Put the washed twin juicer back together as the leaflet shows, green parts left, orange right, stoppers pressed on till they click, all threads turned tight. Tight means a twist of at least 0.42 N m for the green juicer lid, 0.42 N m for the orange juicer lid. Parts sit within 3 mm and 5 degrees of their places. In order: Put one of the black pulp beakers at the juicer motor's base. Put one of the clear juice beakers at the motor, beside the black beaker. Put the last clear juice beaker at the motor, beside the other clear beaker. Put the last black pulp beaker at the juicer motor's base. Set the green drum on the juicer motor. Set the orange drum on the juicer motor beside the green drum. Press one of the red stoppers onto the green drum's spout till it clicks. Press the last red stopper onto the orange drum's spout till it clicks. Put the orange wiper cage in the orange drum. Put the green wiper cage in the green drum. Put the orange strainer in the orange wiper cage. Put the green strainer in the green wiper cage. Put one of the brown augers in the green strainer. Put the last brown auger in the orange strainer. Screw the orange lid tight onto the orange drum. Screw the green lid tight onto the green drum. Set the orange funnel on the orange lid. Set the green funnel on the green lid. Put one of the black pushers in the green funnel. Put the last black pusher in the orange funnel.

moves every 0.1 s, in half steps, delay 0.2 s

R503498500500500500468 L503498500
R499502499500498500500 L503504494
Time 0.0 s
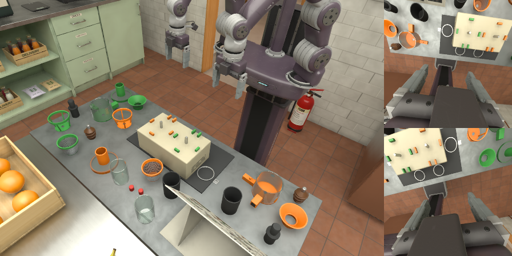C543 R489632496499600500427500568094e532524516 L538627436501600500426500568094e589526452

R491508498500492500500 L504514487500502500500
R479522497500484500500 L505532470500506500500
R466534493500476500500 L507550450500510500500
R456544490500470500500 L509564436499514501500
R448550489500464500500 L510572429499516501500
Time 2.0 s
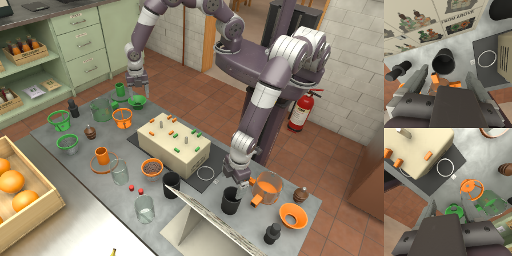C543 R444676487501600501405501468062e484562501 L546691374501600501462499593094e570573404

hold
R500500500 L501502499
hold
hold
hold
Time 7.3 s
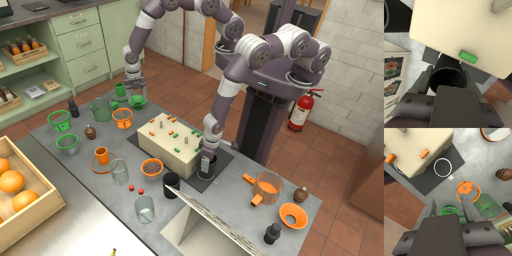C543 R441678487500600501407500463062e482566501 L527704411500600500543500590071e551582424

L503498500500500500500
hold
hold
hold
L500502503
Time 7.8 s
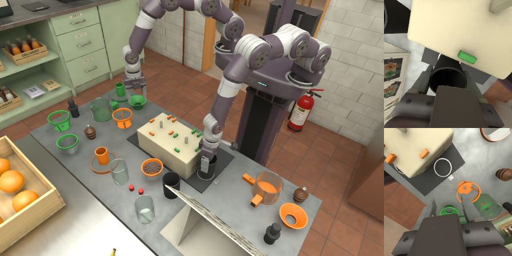C543 R441678487500600501407500463062e482566501 L527704411500600500544500590071e551582424

L500506506
L500506506
L500506506
L502508504
L501510501
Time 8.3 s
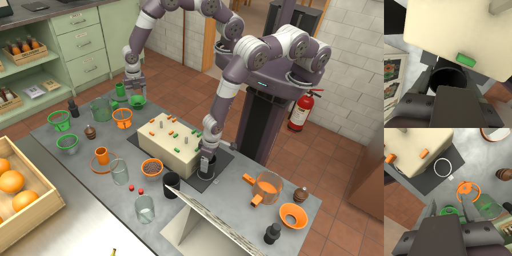C543 R441678487500600501407500463062e482566501 L527706412500600500544500590071e550583424

L501510501
L503508500
L503506500
L503498500
hold
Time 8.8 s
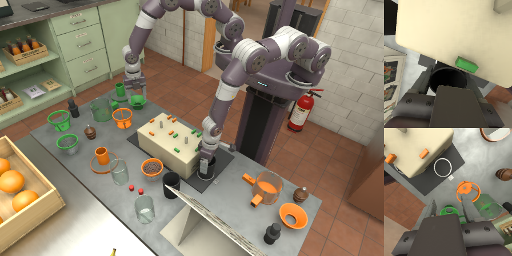C543 R441678487500600501407500463062e482566501 L526708412500600500544500590071e550586425

hold
hold
hold
hold
L501498501500500500514
hold
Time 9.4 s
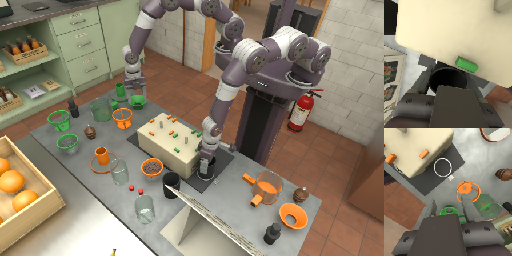C543 R441678487500600501407500463062e482566501 L527708412500600500544500590071e550586425

hold
hold
L505488497
L508474494
L511452494
L514434494
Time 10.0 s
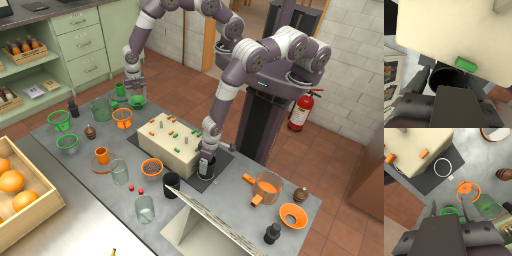C543 R441678487500600501407500463062e482566501 L527707412500600500544500590085e550585425

L507416498
L499408504
L495418506
L496434504
L499456504
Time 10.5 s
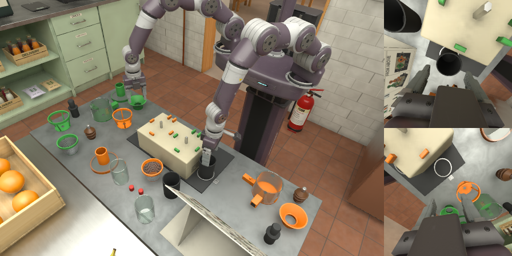C543 R441678487500600501407500463062e482566501 L528689411499600500544501590085e555569426

L500472503
L501484501
L501492501
L501496501
hold
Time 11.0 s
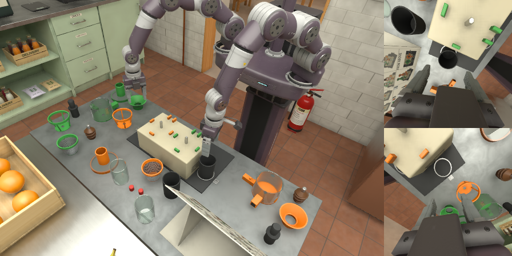C543 R441678487500600501407500463062e482566501 L527678412500600500544500590085e558560429

hold
hold
B502496500
B504488500
B507478500
B511470499
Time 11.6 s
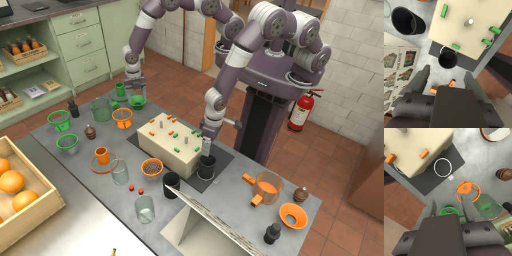C543 R441678487500600501407500463062e481566501 L526678412500600500544500590085e557560429

B514462499
B516455499
B519448500
B521443499
B522439499
